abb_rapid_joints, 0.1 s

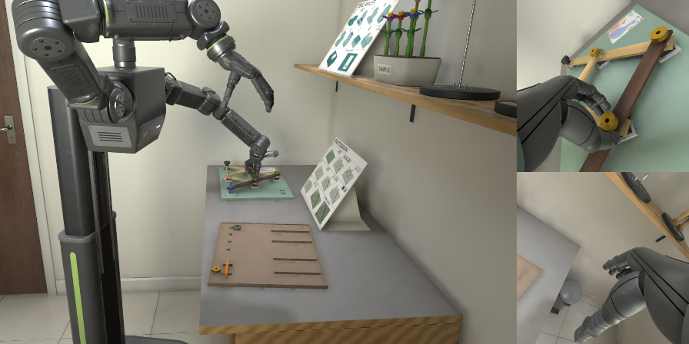R joints -1 123 23 116 -74 62 -140, 454 -305 526, 0 0 -100, 100 0 0, 81, tips 13 -10 103, 18 89 104, 3 90 105, -11 90 102, -24 88 86. L joints 57 68 -95 71 56 -74 133, 390 595 64, 0 0 -100, 41 -91 0, 32, tips 12 -17 104, 20 -62 106, 6 -61 106, -8 -34 55, -18 -33 49. Torso joints 860. Base. Camera 565 -1196 657, -8 95 -30, 99 10 3
T_ROB_R: MoveAbsJ [-1.4,122.5,23.1,116.3,-74.4,62.1,-140.4], vmax, fine, tool0;
T_ROB_R: g_MoveTo 80.6;
T_ROB_R: Set_thumb [12.6,-10.4,103.3];
T_ROB_R: Set_index [17.7,89.0,104.3];
T_ROB_R: Set_middle [3.3,89.6,105.3];
T_ROB_R: Set_ring [-10.5,89.9,102.2];
T_ROB_R: Set_little [-23.7,87.8,85.8];
T_ROB_L: MoveAbsJ [56.8,68.3,-95.3,71.0,56.2,-73.8,133.4], vmax, fine, tool0;
T_ROB_L: g_MoveTo 31.5;
T_ROB_L: Set_thumb [12.5,-17.4,104.3];
T_ROB_L: Set_index [19.9,-61.7,105.7];
T_ROB_L: Set_middle [5.6,-61.3,105.5];
T_ROB_L: Set_ring [-8.0,-33.8,54.8];
T_ROB_L: Set_little [-18.0,-32.7,49.3];
Set_torso [860.4];
Set_base [0.0,0.0,0.0];

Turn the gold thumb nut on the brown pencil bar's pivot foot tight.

T_ROB_R: MoveAbsJ [-1.6,122.6,23.1,116.2,-74.3,62.1,-140.5], vmax, fine, tool0;
T_ROB_L: MoveAbsJ [56.8,68.2,-95.3,70.7,56.3,-73.8,133.2], vmax, fine, tool0;
T_ROB_L: g_MoveTo 30.1;
T_ROB_L: Set_thumb [12.4,-19.0,104.4];
T_ROB_L: Set_index [19.9,-59.7,105.7];
T_ROB_L: Set_middle [5.6,-59.8,105.5];
T_ROB_L: Set_ring [-8.0,-33.8,55.2];
T_ROB_L: Set_little [-17.7,-32.7,50.1];
Set_base [-0.1,0.0,0.0];
